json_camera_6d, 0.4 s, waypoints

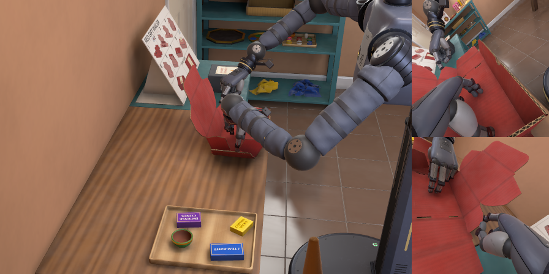R 96 -125 2029, -10 94 32, -80 11 -59, 0, tips 33 78 95, 27 109 121, 5 40 64, -10 38 59, -22 38 55. L 113 18 1822, -1 85 52, -17 51 -84, 70, tips 15 -4 124, 24 -89 125, 6 -89 125, -10 -40 66, -21 -39 60. Base. Camera 1763, 0 -86 -51
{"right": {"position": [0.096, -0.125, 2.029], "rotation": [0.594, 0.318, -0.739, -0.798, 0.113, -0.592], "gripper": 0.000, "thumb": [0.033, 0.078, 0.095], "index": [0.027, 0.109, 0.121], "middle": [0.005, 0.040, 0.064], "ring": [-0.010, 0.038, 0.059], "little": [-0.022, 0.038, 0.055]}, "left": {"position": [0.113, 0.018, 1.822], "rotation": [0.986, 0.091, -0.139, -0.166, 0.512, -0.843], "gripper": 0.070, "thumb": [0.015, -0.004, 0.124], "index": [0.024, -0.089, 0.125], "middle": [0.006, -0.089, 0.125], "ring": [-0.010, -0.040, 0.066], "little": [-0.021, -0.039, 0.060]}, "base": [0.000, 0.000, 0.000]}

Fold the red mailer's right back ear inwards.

{"right": {"position": [0.125, -0.128, 1.987], "rotation": [0.445, 0.202, -0.872, -0.849, 0.404, -0.340], "gripper": 0.000, "thumb": [0.033, 0.079, 0.094], "index": [0.030, 0.110, 0.121], "middle": [0.005, 0.040, 0.064], "ring": [-0.010, 0.037, 0.059], "little": [-0.022, 0.038, 0.055]}, "left": {"position": [0.113, 0.029, 1.827], "rotation": [0.985, 0.085, -0.148, -0.171, 0.512, -0.842], "gripper": 0.055, "thumb": [0.012, -0.010, 0.124], "index": [0.024, -0.089, 0.125], "middle": [0.006, -0.093, 0.126], "ring": [-0.011, -0.040, 0.066], "little": [-0.020, -0.039, 0.060]}, "base": [0.000, 0.000, 0.000]}
